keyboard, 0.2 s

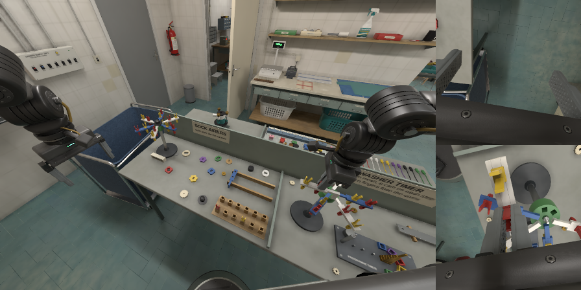R 352 433 266, 0 100 0, 41 0 91, 8. L -391 357 279, 0 100 0, -51 0 -86, 110. Base. Camera 1626, 0 69 73, 100 0 0

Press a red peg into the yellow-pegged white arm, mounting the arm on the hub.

R> d3 f1 w7 x8
